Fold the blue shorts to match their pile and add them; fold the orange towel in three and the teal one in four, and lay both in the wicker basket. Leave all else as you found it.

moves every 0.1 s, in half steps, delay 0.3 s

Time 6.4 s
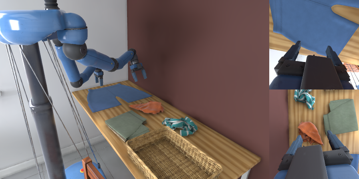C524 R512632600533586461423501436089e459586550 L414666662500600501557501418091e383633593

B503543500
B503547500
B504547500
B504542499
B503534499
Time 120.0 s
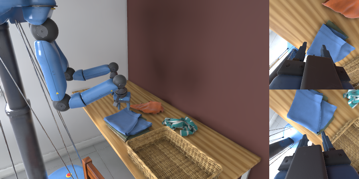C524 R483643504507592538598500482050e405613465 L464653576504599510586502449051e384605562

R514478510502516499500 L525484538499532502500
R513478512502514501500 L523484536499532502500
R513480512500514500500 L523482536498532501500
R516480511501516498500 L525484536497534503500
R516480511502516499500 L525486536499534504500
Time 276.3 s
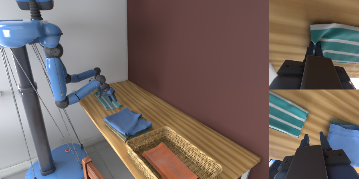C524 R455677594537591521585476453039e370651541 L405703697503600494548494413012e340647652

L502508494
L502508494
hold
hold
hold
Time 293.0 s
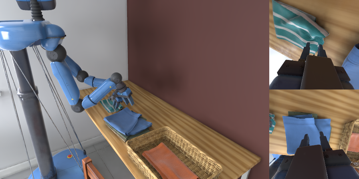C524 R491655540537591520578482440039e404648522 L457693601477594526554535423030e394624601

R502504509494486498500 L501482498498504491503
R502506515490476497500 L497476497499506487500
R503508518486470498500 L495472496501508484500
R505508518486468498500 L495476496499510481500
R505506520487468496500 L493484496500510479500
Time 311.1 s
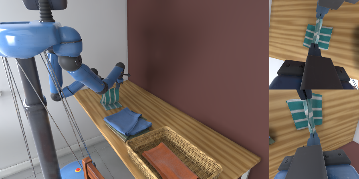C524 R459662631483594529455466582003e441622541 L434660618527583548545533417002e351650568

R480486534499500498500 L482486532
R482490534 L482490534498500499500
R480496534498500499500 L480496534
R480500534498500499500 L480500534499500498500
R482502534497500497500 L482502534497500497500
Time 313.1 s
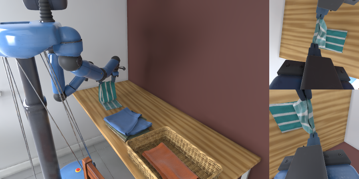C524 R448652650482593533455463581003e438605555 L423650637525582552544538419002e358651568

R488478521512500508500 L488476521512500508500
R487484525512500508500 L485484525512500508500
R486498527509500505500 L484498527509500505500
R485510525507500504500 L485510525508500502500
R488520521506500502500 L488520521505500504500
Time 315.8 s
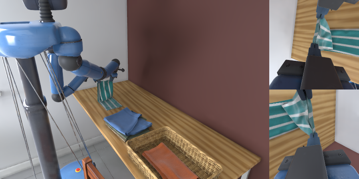C524 R444655659475585546459447574003e438606554 L419654645519575563541553425002e354650565

R518510466 L521510464496500499500
R518512466498500499500 L521512464
R518514466 L518514466
R518516466 L518516466
R518520468 L518518468
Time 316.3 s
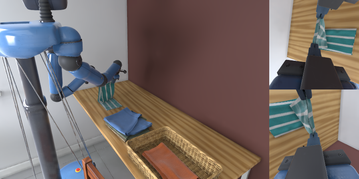C524 R449657649475586544458449576003e439616547 L424656635520576561542550424002e351650566

R517522469 L517522469
R514524471 L514524471
R514526473 L514526471
R516526473 L516526473
R514528473 L516528473
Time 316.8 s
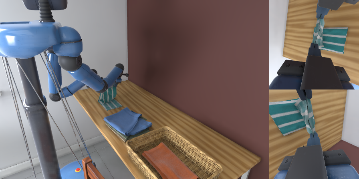C524 R454663640476586544458450576003e440623539 L429662626520576561542550424002e348650567

R513528475502500501500 L513528475502500501500
R513530477504500501500 L511530476
R512530479504500501500 L511530476503500503500
R510532478504500501500 L512532479
R510532478503500503500 L512532480504500501500
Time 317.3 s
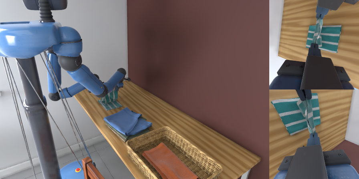C524 R458671633475586545459449575003e441629533 L433669619520576562542551425002e347650569

R511534482503500503500 L510532480
R509536482504500501500 L509534482503502503500
R509534482504500501500 L509534482503500503500
R509534482503502503500 L509534482504500501500
R507536483505500504500 L511536484503500503500
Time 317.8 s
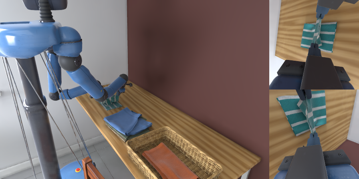C524 R461680627474584547459446574003e441633527 L436679613518574565541554426002e347650571

R506536485506500502500 L508538486503500503500
R508536486504500501500 L508536488504500501500
R506538487503500503500 L507536490504502501500
R505536491504500501500 L505536489503500503500
R504530493504500501500 L502530492
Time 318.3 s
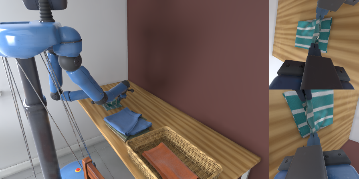C524 R464690622472582551461442571003e441635523 L439689609516572567540558429002e350650572

R504520495 L501520496
R501510498 L501510498
hold
hold
L500500500502500501500
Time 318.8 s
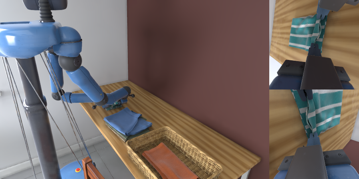C524 R465698620471580553462440570003e442636522 L440697607515571569539560430002e352650572

hold
hold
R500496500500500500510 L500496500500500500510
R500494500500500500513 L500494500500500500514
R500494500 L498494499
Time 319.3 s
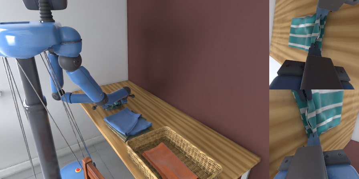C524 R465698620471580553461440570003e442636522 L440697607515570569539560430002e352650572

R500494500500500500521 L498494499500500500522
R500494500 L499494502
R500494500 L500492500
R501490496 L502490494
R505488491 L503490490
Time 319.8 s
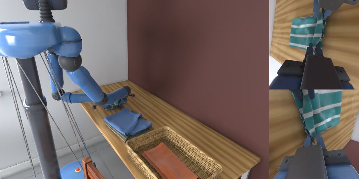C524 R465697620471580553461440570024e442636522 L440696607515571569539560430024e351650572

R506488487 L503488488
R506490487500500500503 L504488487
R505490489 L504490487
R507490490 L502490486
R505490489 L500490485
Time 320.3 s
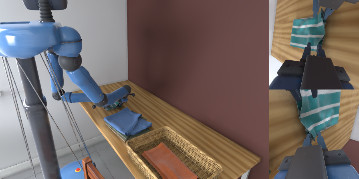C524 R466694618471580553461440570024e442637519 L441693605515571569539560430024e352650573

R505490489 L499490487498502499503
R503488488494504500500 L498488493494504500500
R499482489487506501500 L492484498487506501504
R495472488481510501500 L489476503478510498500
R494466484475514501503 L484472506472514496505
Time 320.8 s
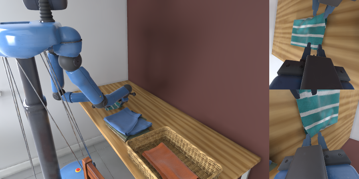C524 R468692615471580552462440571027e441638517 L441690601516571568538559429024e352650573

R490468483473516501500 L483472508471516498500
R488474484473516501505 L483476508471518498500
R489480487477518502500 L485482510478522498500
R486484490484522504506 L486486513484526499504
R484488491488526505500 L485488517485528500500
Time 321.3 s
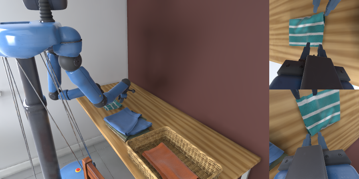C524 R466684611476590537472457586027e440637520 L437684602524585547529540413029e344649570

R482490489490528506500 L484488518489530501500
R482490491490528506500 L482490520489532501500
R479492492490528506504 L479492521489532501503
R477492492490528506500 L481492524489532501500
R477492492490528506500 L483492524489532501500
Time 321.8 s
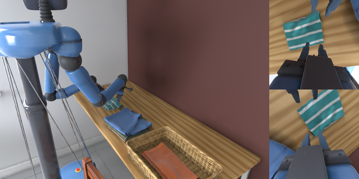C524 R462680608480593530495469595033e437638520 L433680606534590525504526403033e341648562

R477494492490528506500 L481494524490532499500
R477496492491528504503 L480496526490532499503
R476496491491528504500 L480498526491532502500
R475498493490530506500 L480496528491532502503
R476502495495532505500 L481500530494532500500
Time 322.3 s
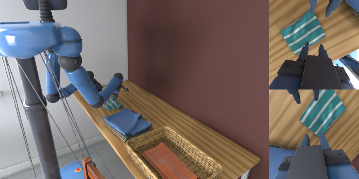C524 R456678606483595526523478595040e434640519 L427678613539592504474515405039e350649559

R476504497499532504505 L483504531499532498500
R473508499501532502500 L483508531501532496500
R470512502501532502500 L484512533503532497504
R470518504501534502500 L487518538503532497500
R467522505502534501504 L487522538502532499500
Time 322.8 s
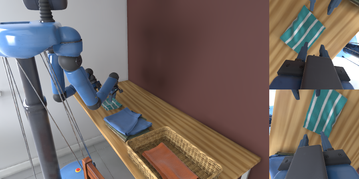C524 R449679604487596525552485584045e429642516 L422678621539591486446511417042e359651566

R467524505502534501500 L489524540502532499500
R469526508503532503500 L489524538503530497504
R473522507503526503500 L491520533503524497500
R481516503502518501500 L493516523501516498500
R491508502500510500500 L497508510500508500500
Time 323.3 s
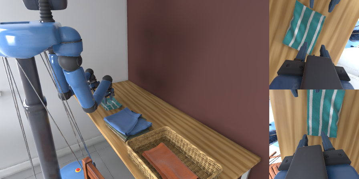C524 R440684606495595530576484563049e424644511 L419684632536590476423514438050e364651577

L499502502
R500498500
hold
hold
R500506500 L501504498500502500500
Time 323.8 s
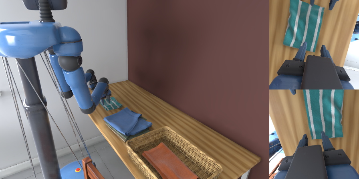C524 R437687606498595531583484553049e423645511 L418687636534590473417515446050e366650580

R500512500499500502500 L503510497500502500497
R499516498499502502500 L505518495499502502500
R499520498499502502497 L508524494
R499526498499502502500 L508524494499502502500
R501526498499504502495 L504524493499504502496
R501526498 L503524497
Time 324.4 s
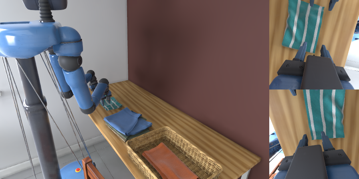C524 R436690606497595531584485553049e423645510 L418690635533590472416515447050e366650580

R501526498498502501500 L503526497499502502500
R499526498 L502526499
R500524500 L502524501
R500520500 L500520500
R502512501500500500493 L500514500499500502494
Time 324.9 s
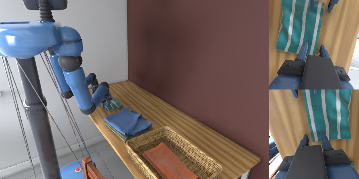C524 R436698606496595530585487551044e423645510 L420697634531591471415513449043e366650580

R502506501 L502506501
R504504501500500500487 L504504501500500500487
R507502504 L505502504
R509500505500500500494 L507502504500498500486
R507500504 L509500505
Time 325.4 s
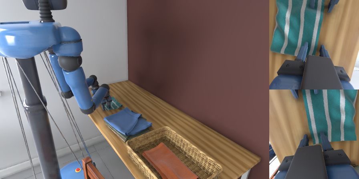C524 R436701606496596529585488551035e423645510 L420701634530591471414512450043e366650580

R506500502500500500490 L507500504500500500492
R506500502 L505500504
R505502504500500500496 L505500504500500500494
R505502504 L505500504
R507502504500500500493 L505500504500500500494
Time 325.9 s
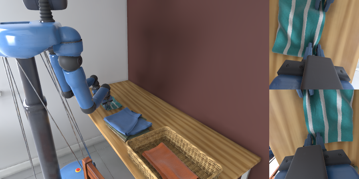C524 R438701607496595530585488551015e424644511 L422701635530591471415512449017e367650581

R508500502500500500493 L505500504
R506504502500500500495 L505504504
R505504504500500500495 L507506504
R507504504498500499495 L505506505
L503506505
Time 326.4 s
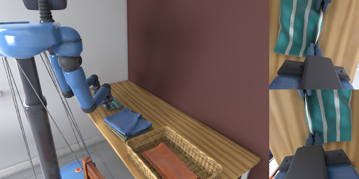C524 R440701607496595530585487551010e424644512 L423700635530591471415512449007e368650582

hold
hold
hold
hold
hold
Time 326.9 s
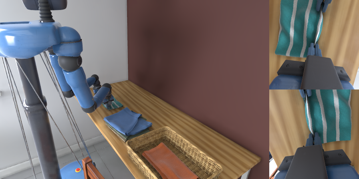C524 R440700608496595530585487551008e425644513 L424700636531591470415512449005e368650583

R499502498500500500506
R497500497500498500510
R493502494498498499511
R491500495498498499522
R492498498498498499500
R497490503501496498518
R499490504
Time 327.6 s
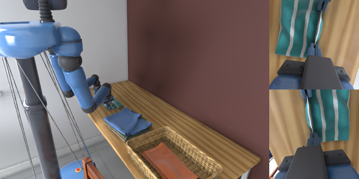C524 R440700607497595531585486552014e424644512 L424700636531591471415512449005e368650583

R498492501501498498532
R499494502
R499496504500498500511
R499496504
R499498502500498500500
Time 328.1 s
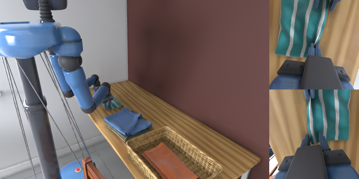C524 R439698608498595531583485554047e424644512 L424700636530591471415512449005e368650583

hold
hold
hold
hold
R499500502
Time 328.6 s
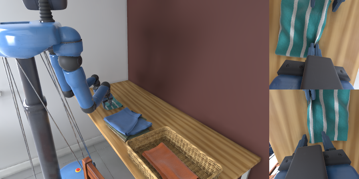C524 R439697608497595531582485555052e424644512 L424700636530591471415512449005e368650583

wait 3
R500504500
R502508501
R501512502499500502500
R503514503499500504500
R504514501497500503500
R503514503
R501512502499500502500
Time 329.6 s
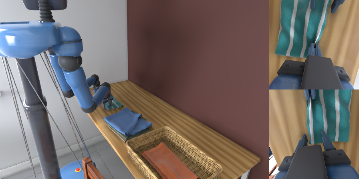C524 R439699609496595530582486555052e424644513 L424700636530591471415512449005e368650583

R502510501499500502492
R503508503
R505508504501500496486
R509508505504500495500
R511508505504500495481
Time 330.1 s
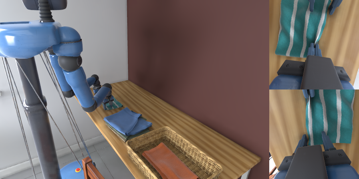C524 R440701609494595529583489555052e425643515 L424700636531591471415512449005e368650583

R512508508504500493500
R512508508507500491490
R509508507507500491494
R510508507505500491490
R512510508505500491500
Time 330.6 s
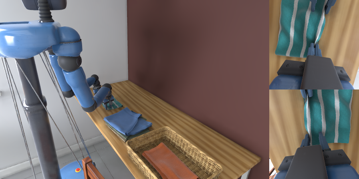C524 R441701609496595531582485555035e425643514 L424700636531591471415512449005e368650583

R512510508507500490490
R514510508510500488490
R512510508510500488490
R510510507
R512510510504500495481
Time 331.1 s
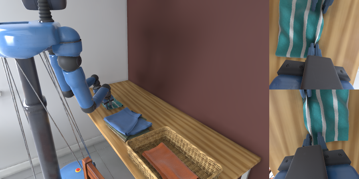C524 R442701610502594535581478554028e424644512 L424700636531591471415512449005e368650583

R512508510
R510506507501500498496
R508504502
R506504502
hold
